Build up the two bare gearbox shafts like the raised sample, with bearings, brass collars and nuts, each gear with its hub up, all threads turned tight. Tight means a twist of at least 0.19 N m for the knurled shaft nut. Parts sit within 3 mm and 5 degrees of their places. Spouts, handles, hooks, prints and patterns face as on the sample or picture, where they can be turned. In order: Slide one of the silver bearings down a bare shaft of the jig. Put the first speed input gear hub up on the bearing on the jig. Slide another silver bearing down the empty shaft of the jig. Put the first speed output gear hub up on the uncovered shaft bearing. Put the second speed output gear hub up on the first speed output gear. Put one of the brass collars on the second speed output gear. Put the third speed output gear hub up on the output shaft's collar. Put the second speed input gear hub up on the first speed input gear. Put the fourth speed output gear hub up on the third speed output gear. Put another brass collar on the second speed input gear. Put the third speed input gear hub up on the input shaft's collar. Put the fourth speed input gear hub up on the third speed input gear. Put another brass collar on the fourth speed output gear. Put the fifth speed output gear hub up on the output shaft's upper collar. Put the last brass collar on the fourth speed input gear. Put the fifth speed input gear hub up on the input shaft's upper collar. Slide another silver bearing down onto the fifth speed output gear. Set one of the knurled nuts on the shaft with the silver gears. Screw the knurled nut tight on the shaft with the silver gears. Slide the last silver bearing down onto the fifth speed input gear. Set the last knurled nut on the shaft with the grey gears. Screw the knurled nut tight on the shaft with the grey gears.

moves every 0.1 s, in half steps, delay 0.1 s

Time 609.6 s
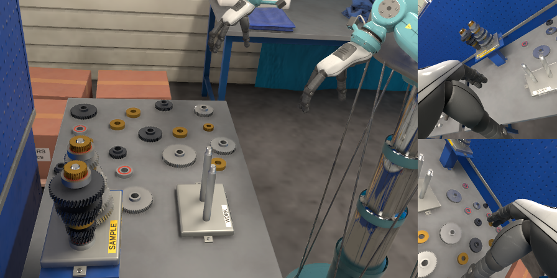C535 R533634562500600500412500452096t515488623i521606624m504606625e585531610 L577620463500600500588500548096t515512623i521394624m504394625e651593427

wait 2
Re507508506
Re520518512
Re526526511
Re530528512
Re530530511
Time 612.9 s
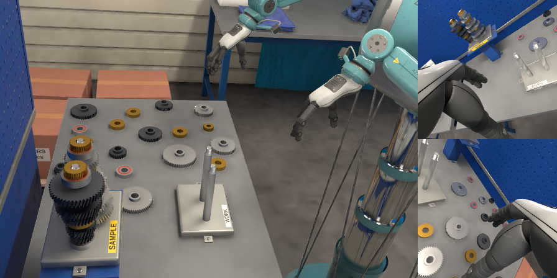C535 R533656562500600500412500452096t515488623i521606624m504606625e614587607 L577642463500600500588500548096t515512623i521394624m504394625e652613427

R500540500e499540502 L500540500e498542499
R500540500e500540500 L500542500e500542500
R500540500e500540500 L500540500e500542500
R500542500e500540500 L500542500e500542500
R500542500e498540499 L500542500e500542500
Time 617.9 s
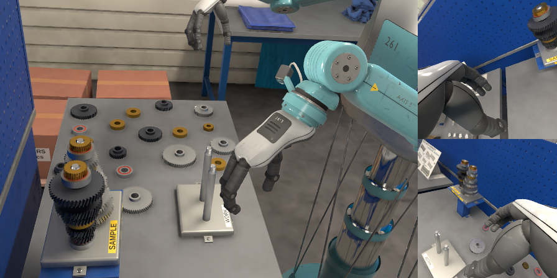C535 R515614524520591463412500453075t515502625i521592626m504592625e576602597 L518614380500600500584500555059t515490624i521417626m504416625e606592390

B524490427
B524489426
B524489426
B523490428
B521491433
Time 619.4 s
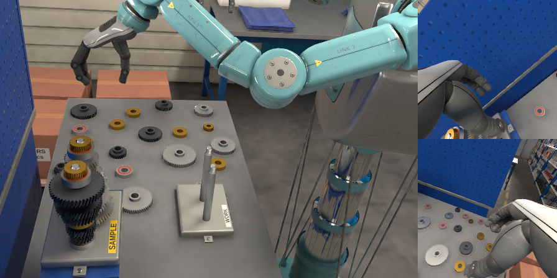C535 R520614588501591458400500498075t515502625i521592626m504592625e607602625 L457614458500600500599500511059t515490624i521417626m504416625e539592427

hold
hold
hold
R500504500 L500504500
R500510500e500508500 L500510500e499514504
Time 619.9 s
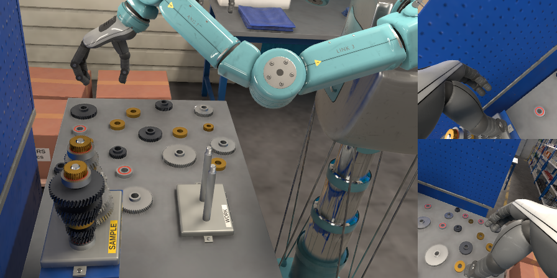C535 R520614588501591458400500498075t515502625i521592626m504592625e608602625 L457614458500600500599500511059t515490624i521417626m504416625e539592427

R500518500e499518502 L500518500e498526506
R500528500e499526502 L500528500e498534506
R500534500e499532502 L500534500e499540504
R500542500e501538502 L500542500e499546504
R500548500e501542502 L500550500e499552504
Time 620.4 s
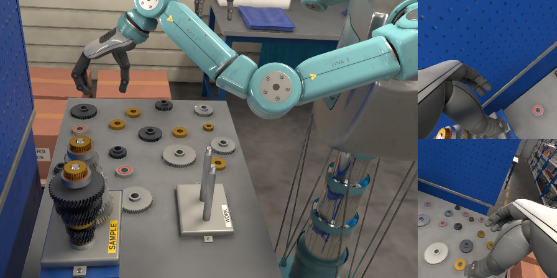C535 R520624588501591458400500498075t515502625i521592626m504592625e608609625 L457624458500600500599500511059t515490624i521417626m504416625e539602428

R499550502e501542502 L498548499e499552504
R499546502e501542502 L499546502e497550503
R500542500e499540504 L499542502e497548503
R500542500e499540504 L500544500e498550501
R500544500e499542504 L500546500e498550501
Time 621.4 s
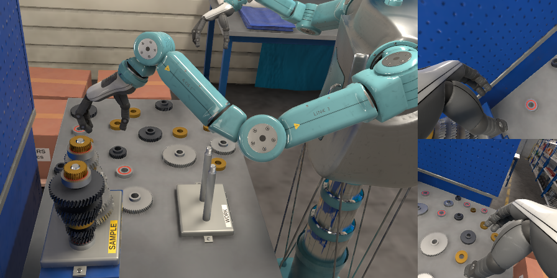C535 R520646588501591458400500498075t515502625i521592626m504592625e608632627 L456646459500600500599500511059t515490624i521417626m504416625e538629428

R500542500e499540504 L500542500e496548501
R500542500e499538504 L498542499e496548501
R500540500e499538504 L500542500e494546500
R500540500e497538503 L500540500501500498500e494546500
R500540500e496538505 L500540500e494546500
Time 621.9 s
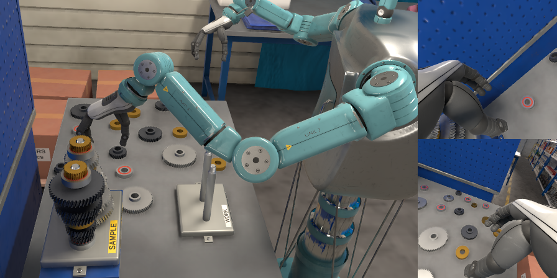C535 R520657588501591458400500498075t515502625i521592626m504592625e608642628 L456658458501600500599499511059t515490624i521417626m504416625e537641428

R500542500e498538506 L500542500e494550500
R500544500e498540506 L500544500e494552500
R500546500501500498500e498540506 L500546500e494554500
R500544500e498540506 L500544500e494552500
R500538500e498538506 L500540500e492548500
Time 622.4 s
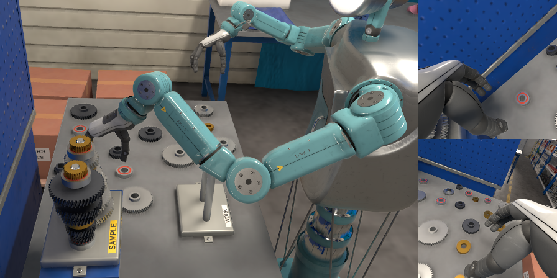C535 R520670588502591458400501498075t515502625i521592626m504592625e608653629 L456670459501600500599499511059t515490624i521417626m504416625e535655428

R500540500e500538506 L500540500e494550500
R500540500e500538506 L500540500e494550500
R500542500e500536506 L500542500e494550500
R500542500e502536507 L500540500e492550500
R500540500e502536507 L500540500e492552500
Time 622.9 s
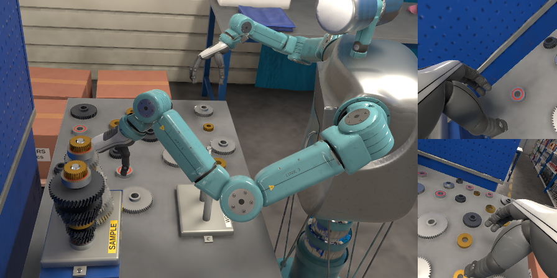C535 R520680588502591458400501498075t515502625i521592626m504592625e608663631 L456680459501600500599499511059t515490624i521417626m504416625e533669428

R500540500e502536507 L500540500e492552500
R500540500e502534507 L500540500e491552502
R501536498e502532509 L500536500e491550502
R500528500499500502500e499528510 L500526500e487546503
R500518500e500518508 L500518500e491534504
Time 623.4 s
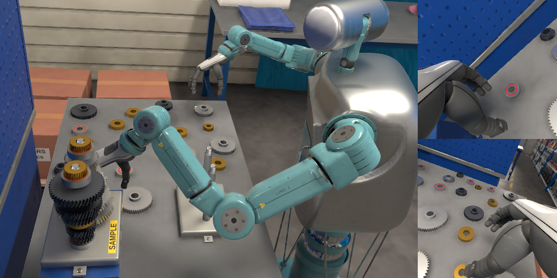C535 R520690588501591458400500498075t515502625i521592626m504592625e608671633 L456689459501600500599499511059t515490624i521417626m504416625e531682429

R502510501 L500510500499500502500e497520503
L502500501e501506502
hold
R498502499
hold
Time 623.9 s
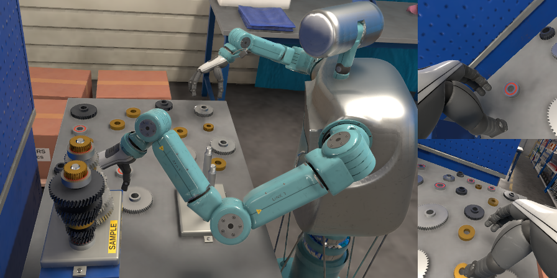C535 R520691588501591458400500498075t515502625i521592626m504592625e608672634 L457690459500600500599500511059t515490624i521417626m504416625e530684429

hold
L491512502494498498500
L480524505490494497500
L464538509488494497500
L453552512488494497500
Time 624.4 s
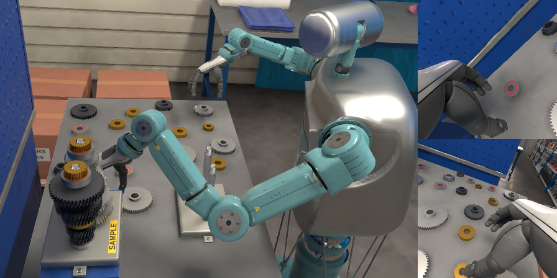C535 R520691588501591458400500498075t515502625i521592626m504592625e608672634 L452695459502600494599499514059t515490624i521417626m504416625e529683432

L442564513
L438570514
L445566510503502503500
L457560507509506505500
L472548503513506506500
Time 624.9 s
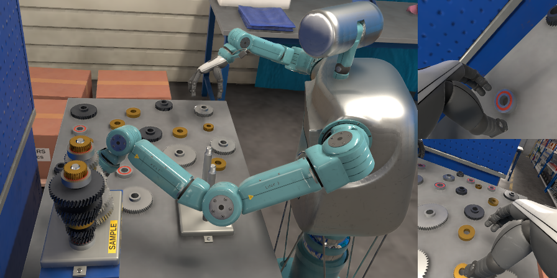C535 R520691588501591458400500498075t515502625i521592626m504592625e608672634 L438711462502600494599498514059t515490624i521417626m504416625e526681440

L485534500513506504500
L496518499
L500506500504502501500
hold
hold
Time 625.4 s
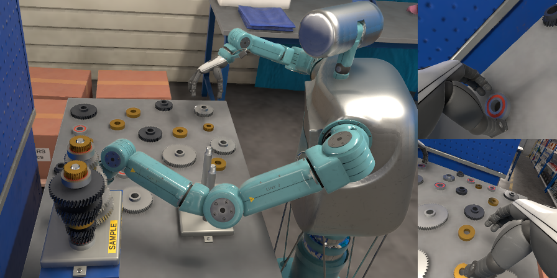C535 R520691588501591458400500498075t515502625i521592626m504592625e608672634 L437716463501600500599499511059t515490624i521417626m504416625e527682439

L498512499499500502500
L496524499t500497500i500502500m500503500
L498524499t500491500i500508500m500508500
L500514500t500488500i500511500m500512500
Lt500496500i500502500m500502500
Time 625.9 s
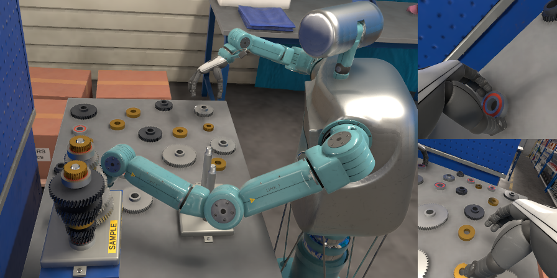C535 R520691588501591458400500498075t515502625i521592626m504592625e608672634 L436720462500600500599500511044t515483625i521424626m504424626e528683439

Lt501484497i500509498m500504499
Lt502469491i499518495m500509497
Lt503461487i499525493m500513496
Lt503464488m500513496
Lt504462486i499527492m501516495
Lt504463487
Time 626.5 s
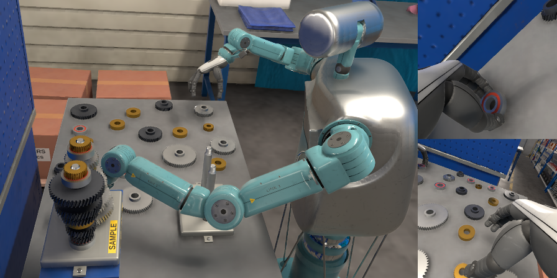C535 R520691588501591458400500498075t515502625i521592626m504592625e608672634 L436720462500600500599500511041t515480624i521424625m504424625e528684439

L500498500t503465488i499525493m501515496
L500492500t502467489i499523494m501514496
L504482499t502469491i499521495m501513497
L519468497t502472492i499520496m501512497
L537458494t501474493i500518496m500511497
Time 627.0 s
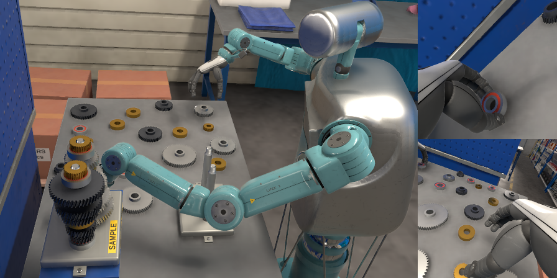C535 R520691588501591458400500498075t515502625i521592626m504592625e608672634 L439715462500600500599500511041t516480624i521424625m504424625e528684438

L555448490t501475493i500517496
L570446488t501476494m500510497
L580448487500508500500t501477495i499516497
L585450486500516500500t501475494
L587452487501522498500t502474493i499517496e527514447
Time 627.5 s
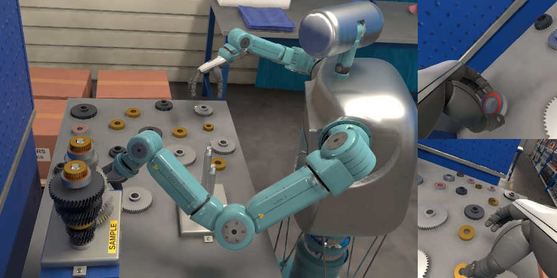C535 R520691588501591457400500498075t515502625i521592626m504592625e608672634 L456703459498600500600502505042t515481624i522425625m504425625e535691427

L587454487499526498500
L585454486499528498500t502472492i499518496m501511497
L580456487501528498500t502469491i499519495m501512497
L565462489501526498500
L548472493501520498500e509490467
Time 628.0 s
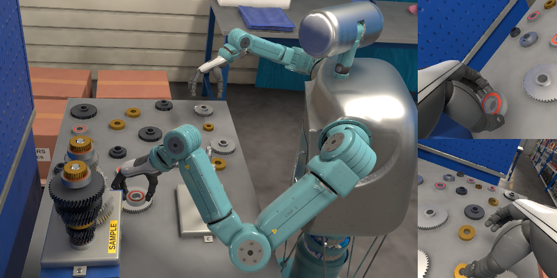C535 R520691588501591457400500498075t515502625i521592626m504592625e608672634 L477692456499600500598501481041t515481624i522425625m504425625e542693416

L526484497501512498500e505488476
hold
Lt503470492i499518496m500511497
hold
L500498500t503471492i499517496
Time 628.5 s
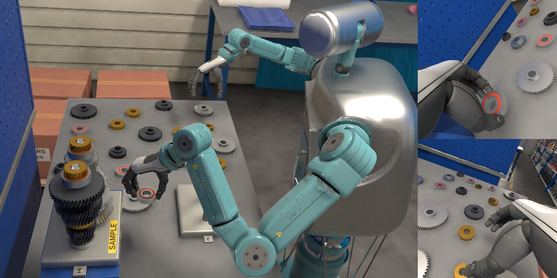C535 R520691588501591458400500498075t515502625i521592626m504592625e608672634 L481690455500600500597501476041t515481624i522425625m504425625e542691413

Le499480475
Lt502472492e499462452
Lm501510497e501452444
Le502448449
Le501446451
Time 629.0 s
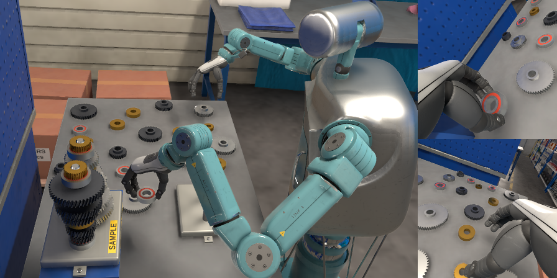C535 R520691588501591458400500498075t515502625i521592626m504592625e608672634 L481690455500600500597500476041t515481624i522425625m504425625e542682402

Le501450461
hold
hold
hold
hold
L508492502500512500500
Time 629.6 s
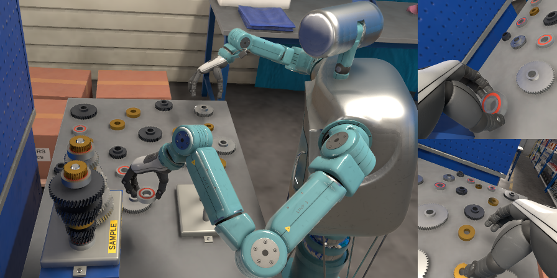C535 R520691588501591458400500498075t515502625i521592626m504592625e608672634 L481690455500600500597500476041t515481624i522425625m504425625e542676397

L517482505500524500500
L528470506500530500500
L535458508500534500500
L543448510500538500500
L549442512500540500500
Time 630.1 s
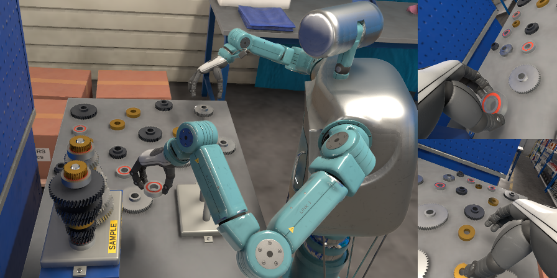C535 R520691588501591458400500498075t515502625i521592626m504592625e608672634 L487683457500600500589500453041t515481624i522425625m504425625e543672394

L553442513500538500500
L556446514500538500500
L560450515500538500500
L563454513499538498500
L567458514499538498500
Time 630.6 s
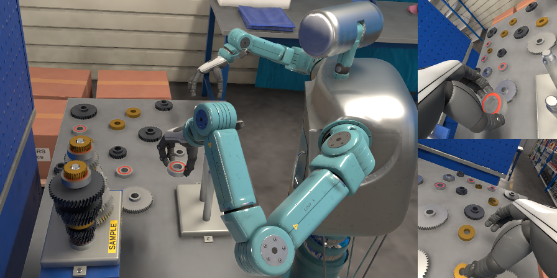C535 R520691588501591458400500498075t515502625i521592626m504592625e608672634 L502668460499600500567501425041t515481624i522425625m504425625e542666393

L568466517501538498500
L562474515501538498500
L554480513501538498500
L539486509500534500500e499486498
L525490507500528500500e503478488
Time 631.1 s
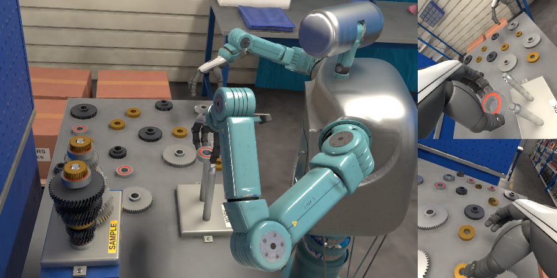C535 R520691588501591458400500498075t515502625i521592626m504592625e608672634 L519661464499600500534500406041t515481624i522425625m504425625e540663394

L512492503501516498500
hold
L500500500
hold
L500504500
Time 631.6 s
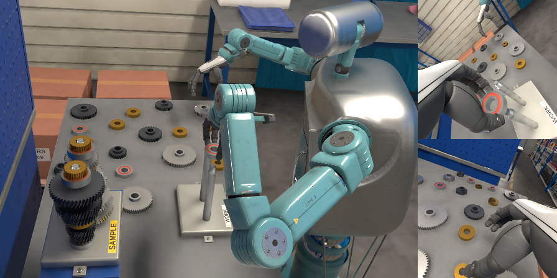C535 R520691588501591458400500498075t515502625i521592626m504592625e608672634 L521660465500600500527500404041t515481624i522425625m504425625e540661393

L500524500501498498500
L501542498
L499540496501500498500
L501530498
L500524500
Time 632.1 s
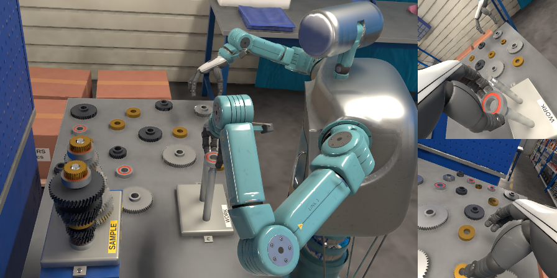C535 R520691588501591458400500498075t515502625i521592626m504592625e608672634 L521667464502600501528500404041t515481624i522425625m504425625e545666390

L500520500
L500520500
L500520500
L500518500
L500516500
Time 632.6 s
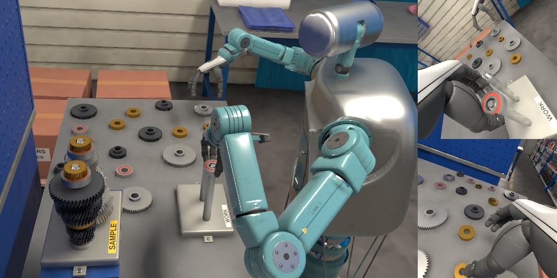C535 R520691588501591458400500498075t515502625i521592626m504592625e608672634 L520673464502600501528500404041t515481624i522425625m504425625e548668388

L500516500
L500522500500500500500
L500530500t503470492i498517496
L500534500t503468491i499519496m500511498
Lt503465490i499521495m500512498
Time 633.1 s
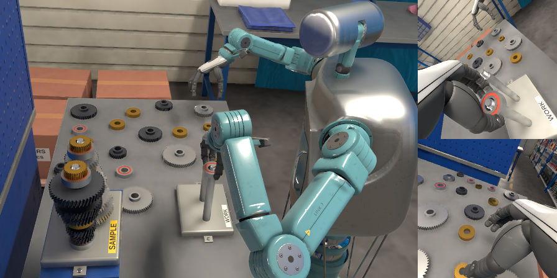C535 R520691588501591458400500498075t515502625i521592626m504592625e608672634 L521675465500600502528501404041t515482624i521426625m504425624e550669387

Lt503464488m500512497
L501518498t503464489
Lt503465489
Lt503466490i499520495m501511497
L498510499t503467490
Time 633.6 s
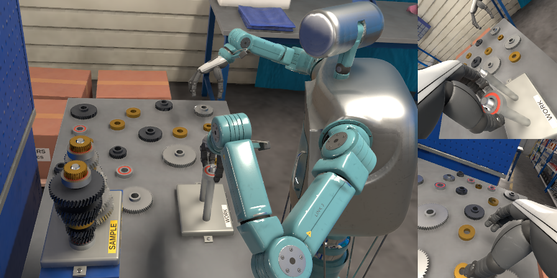C535 R520691588501591458400500498075t515502625i521592626m504592625e608672634 L521676464500600502528501404041t515481624i521426625m503426625e550669387

L498506499t502475494i499515497m501508498
L500504500t500491499i500505500m500503500
L500502500t499500500i500499500m499500500
L500500500t500501500i500499500m500499500
R500500500 L499500498501500496500t500499500i500500499m500500499
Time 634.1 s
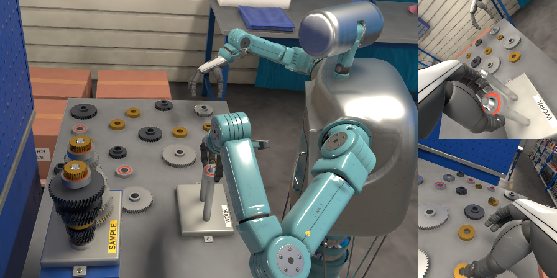C535 R520691588501591458400500498075t515502625i521592626m504592625e608672634 L521676464501600501528501404045t516484624i522424625m503424625e549669387

L497492497504500485500t500500499m500499500
L494484498508500471500t500503500i500497500m500496500
L492472498510500465500t499509499i500491500m500491500
L492466498508500463500t499508500
L492468498510500463500t500504500i499496500m501497500
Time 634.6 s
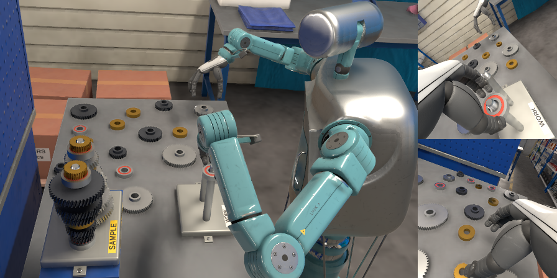C535 R520691588501591458400500498075t515502625i521592626m504592625e608672634 L520671464525596507528500404059t515490624i522416625m503416625e545669391

L492478500510500465500
L494490498506500479500
Lt500499500
hold
hold
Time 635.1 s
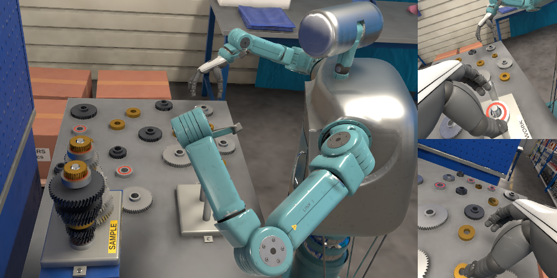C535 R520691588501591458400500498075t515502625i521592626m504592625e608672634 L520668464541591512528500404059t515490624i521416625m504416625e542669393

hold
Lt500502501i500497501m500505499
Lt500509501i498490501m500520490
Lt500516500i496483500m501533472
Lt500518499i495483498m502533458
Lt500513498m503517464
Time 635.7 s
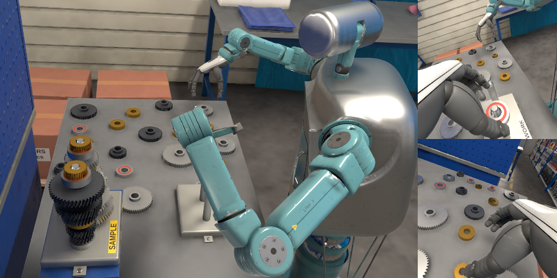C535 R520691588501591458400500498075t515502625i521592626m504592625e608672634 L520668464540591512528500404066t515505624i517399625m505450597e542669393

Lm502506479
Lm500501491
Li500499500
Lt500501500
Lt500493502i500502501
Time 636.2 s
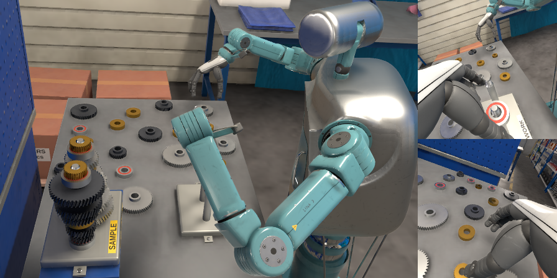C535 R520691588501591458400500498075t515502625i521592626m504592625e608672634 L520668464540591512528500404071t515512623i515395624m507456575e542669393

L500506500t500487501i500507501
L500512500t500485501i500512501
L500516500t500489500i500512501
L500518500t500490500i500512500
L502520501t500495500i500504500
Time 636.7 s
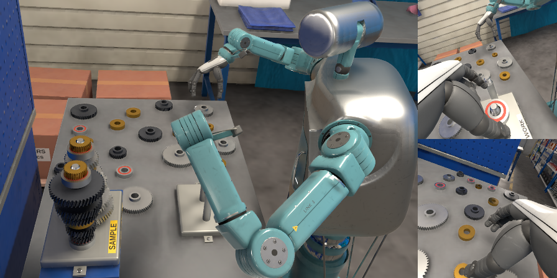C535 R520691588501591458400500498075t515502625i521592626m504592625e608672634 L520670464540591512528500404049t515496625i516409626m507456575e544670393

L502520501t500496500i500503500
L499520502i500502500
L498520501t500487499i500514499m500500498
L500516500t500499500i500502500m500500499
L500510500t500491499i500508499m500501499
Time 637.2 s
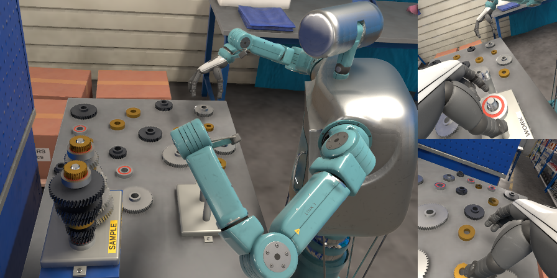C535 R520691588501591458400500498075t515502625i521592626m504592625e608672634 L520676464540591512528500404031t515485624i516421625m507456574e546672392

L500506500t501479497i501519497m500500497
Lt503465491i504534491m500500497
L500502500t504462487i505535488m500500497
Lt504460486i504538487m500500497
Li501538486m500500497
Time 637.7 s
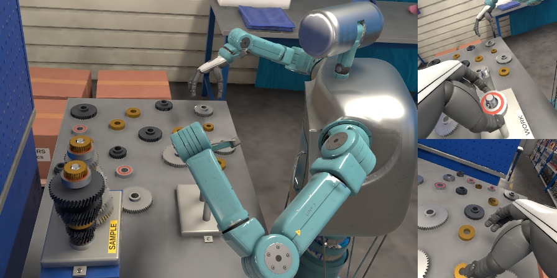C535 R520691588501591458400500498075t515502625i521592626m504592625e608672634 L519677464540591512528500404025t513480624i523425625m507456570e546673392

Lt508462486i496538485m500500497
Lt510461486m500500497
Lt508461486i503537487m500500497
Lt508462487i501536487m500500497
Lt508462486i500537486m500500497
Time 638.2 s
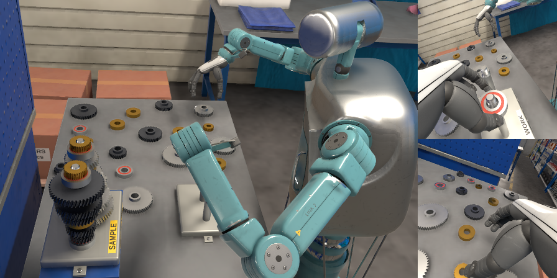C535 R520691588501591458400500498075t515502625i521592626m504592625e608672634 L519677464540591512528500404025t513481624i522425626m507456565e546673392

L501508502
L501516502
L500522500t503463487i506534489m500499499
L502528501t500465489i506532490
L502534501501502498500t497466489
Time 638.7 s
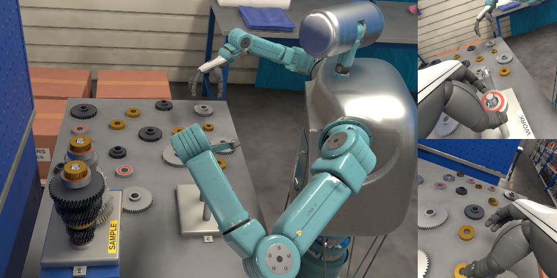C535 R520691588501591458400500498075t515502625i521592626m504592625e608672634 L519678464540591513528501404026t523481624i514425625m507455562e547673392

L504538501t496467490i505531491
L504540501500500500500i504532490
L504538501t497464488i504535488
L504538501
L504530501t500462487i505536488
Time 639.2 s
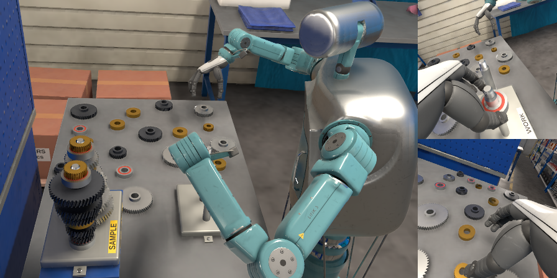C535 R520691588501591458400500498075t515502625i521592626m504592625e608672634 L519685464540591513528501404026t519481624i514425625m507455562e550676391

L502520501
L502520501502500501500t502464488i504535488
L503530503t508462487i498537486
L503544503t509461486i498538485
L499562502t507461486i505537487
